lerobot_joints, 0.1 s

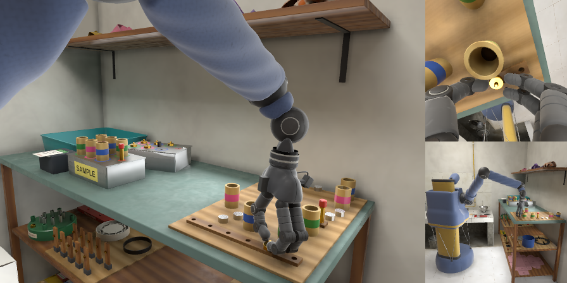R joints 43 146 -82 95 -68 40 -124, -59 -943 28, 2 10 -99, -99 14 0, 27, tips 0 -25 159, 15 24 160, -15 24 160. Torso joints 390. Base. Camera -522 -526 372, 85 -49 -19, -50 -87 2
{"j1.pos": 43.3, "j2.pos": 146.1, "j3.pos": -81.6, "j4.pos": 95.5, "j5.pos": -67.9, "j6.pos": 39.7, "j7.pos": -123.6, "grip.pos": 18, "thumb_x.pos": 0.0, "thumb_y.pos": -25.4, "thumb_z.pos": 158.5, "index_x.pos": 15.2, "index_y.pos": 23.7, "index_z.pos": 159.8, "middle_x.pos": -15.2, "middle_y.pos": 24.5, "middle_z.pos": 159.8, "t1.pos": 390.2, "forward.pos": 0.0, "left.pos": 0.0, "turn_left.pos": 0.0}

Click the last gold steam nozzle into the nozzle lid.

{"j1.pos": 43.3, "j2.pos": 146.1, "j3.pos": -81.6, "j4.pos": 95.5, "j5.pos": -67.9, "j6.pos": 39.7, "j7.pos": -123.6, "grip.pos": 13, "thumb_x.pos": 0.0, "thumb_y.pos": -20.9, "thumb_z.pos": 158.5, "index_x.pos": 15.2, "index_y.pos": 19.2, "index_z.pos": 159.8, "middle_x.pos": -15.2, "middle_y.pos": 20.0, "middle_z.pos": 159.8, "t1.pos": 390.1, "forward.pos": 0.0, "left.pos": 0.0, "turn_left.pos": 0.0}
